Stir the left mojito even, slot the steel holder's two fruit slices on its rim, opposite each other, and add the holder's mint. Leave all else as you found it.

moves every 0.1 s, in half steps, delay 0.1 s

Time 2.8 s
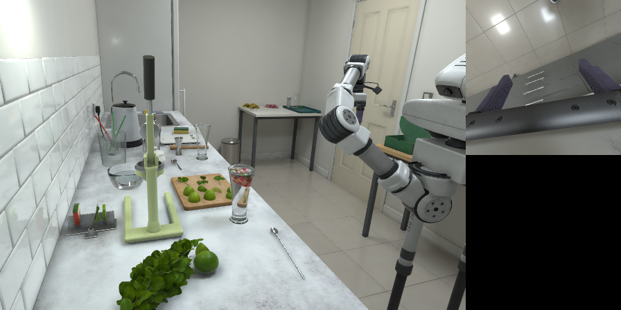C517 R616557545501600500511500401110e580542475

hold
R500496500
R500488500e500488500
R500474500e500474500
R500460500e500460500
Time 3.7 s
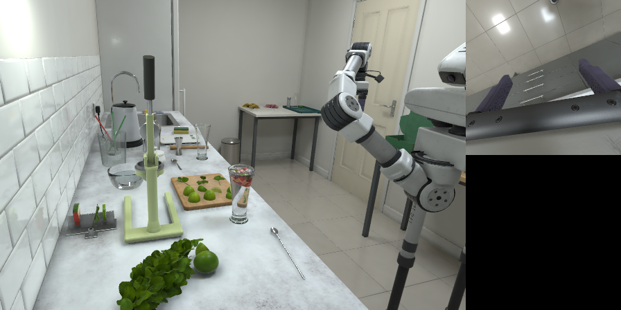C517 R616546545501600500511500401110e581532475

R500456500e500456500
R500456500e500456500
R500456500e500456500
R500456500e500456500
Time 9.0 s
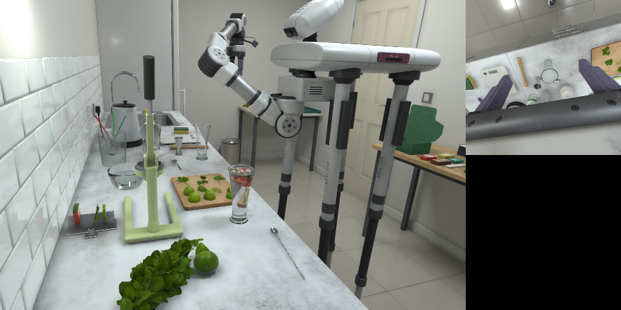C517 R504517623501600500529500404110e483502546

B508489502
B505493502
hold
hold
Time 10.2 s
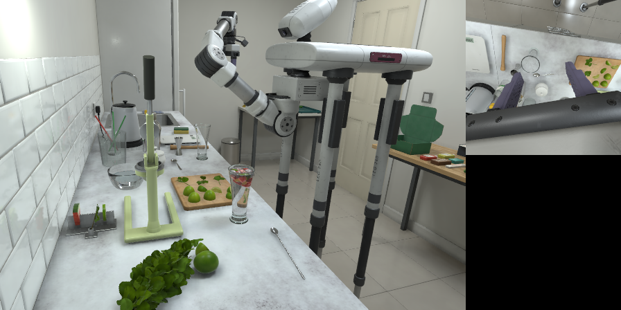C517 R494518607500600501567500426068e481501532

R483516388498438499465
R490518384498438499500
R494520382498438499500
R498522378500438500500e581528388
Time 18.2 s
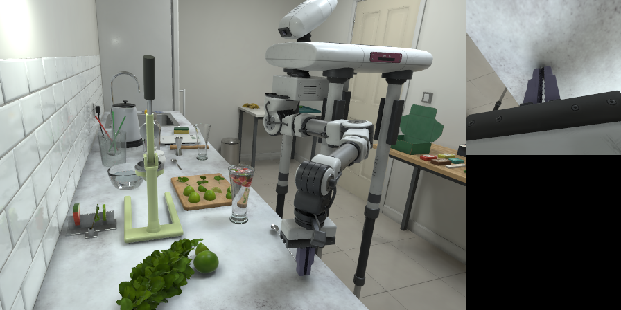C517 R544614400500600500402500482006e595549475

R511422474497534501500
R511424469496550500500
R510430476493558500500
R507440488493560500500
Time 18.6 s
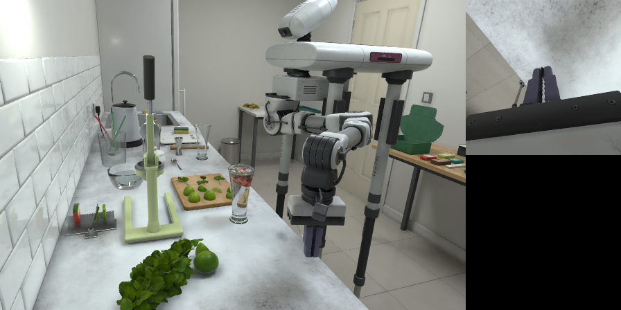C517 R546599396500600497400500504006e593542475

R503448499493560500500
R499454506495560501500
R495460513493562503500
R492462521495562504500
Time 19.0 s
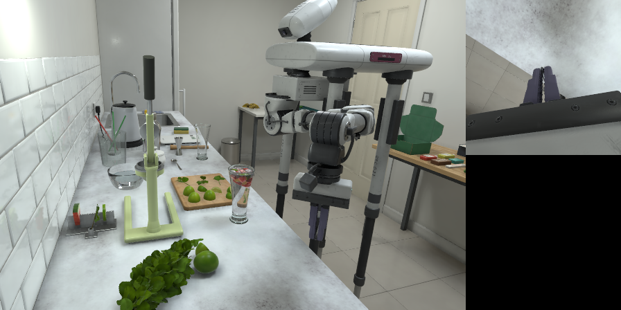C517 R547588395497600493410501544006e595538477

R486464527495560504500
R483466532497560505500
R478470536496560507500
R476470539498560508500
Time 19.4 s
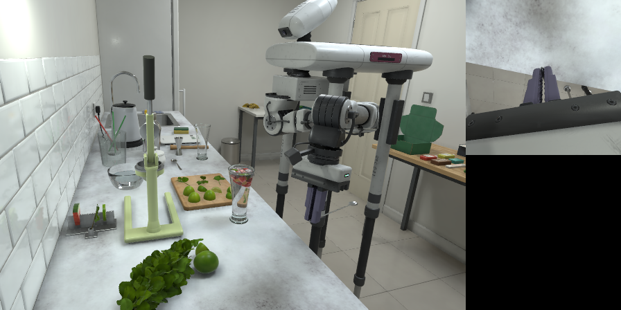C517 R544580400490599491437501578006e599537480

R471470545499560506500
R465470551500562507500
R457470556500562507500
R452468560502560508500
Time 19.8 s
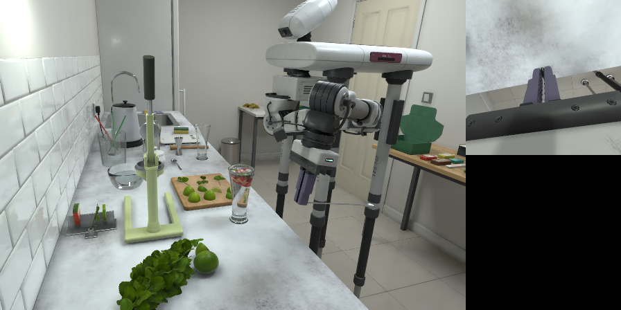C517 R539574409482598495475500597006e603537482

R445466565502560508500
R436466571502560508500
R426462577504560509500
R416460582504558509500
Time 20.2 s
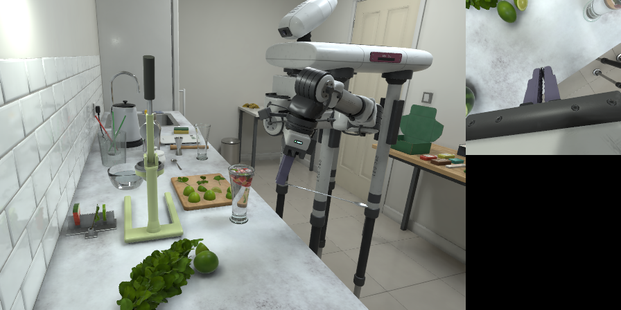C517 R528567422476597504518500598006e602538481

R409458583505552508500e463466485
R403458580505546508500e455460482
R400456573504538505500
R403460565504532505500
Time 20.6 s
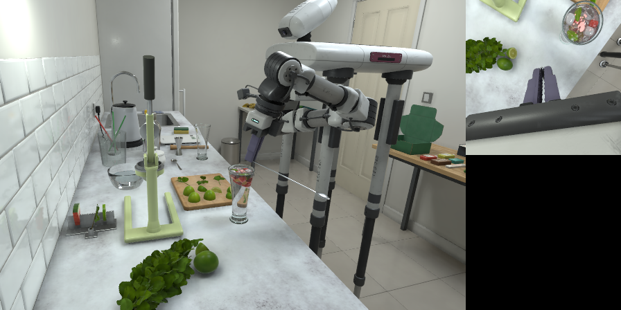C517 R511558439475595516553500585006e595533478

R419468550502522504500
R443476533502514504500
R470486515
R488494504502502501500
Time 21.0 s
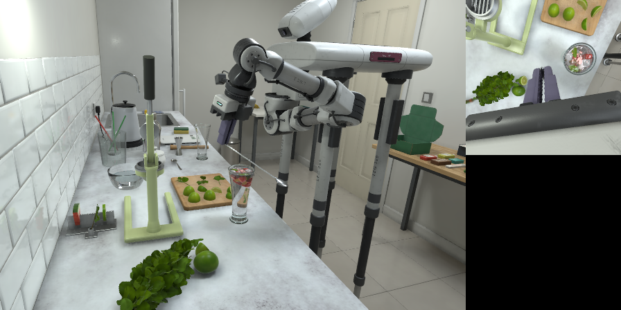C517 R494552449476594522567500574006e584530473

hold
hold
R507490504507500509500
R512478512516500519500
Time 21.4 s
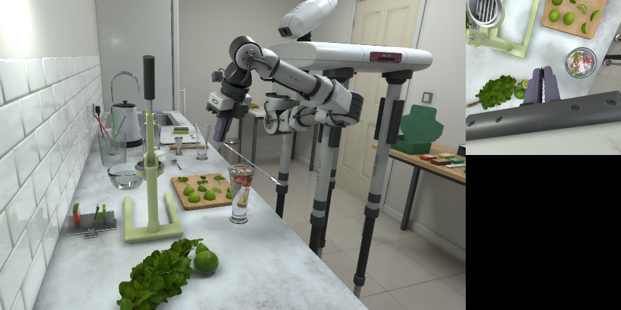C517 R493551450475594523567499574006e583530473

R516462519528500531500
R519452523535500539500
R522446525538500541500
R524444526540500542500e535558507
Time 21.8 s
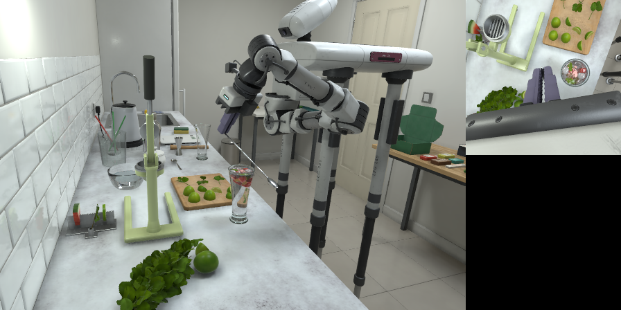C517 R496544453458583538567500574006e588537473

R524442526540500542500
R523440523539498544500
R525440524539500544500
R526440523539500544500
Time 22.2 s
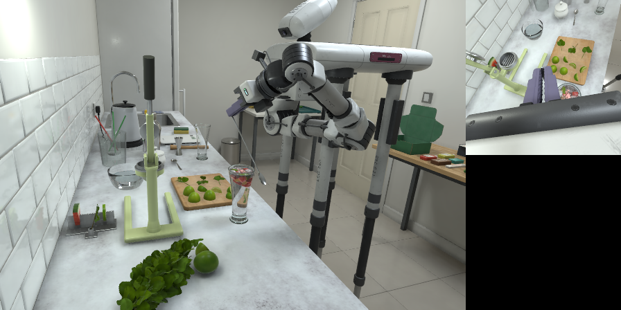C517 R501532459437553557567500574006e595550475

R527442521540500542500
R528448519538500541500e516578516
R523478516531500535500e511574516
R516512512522500525500e511574521
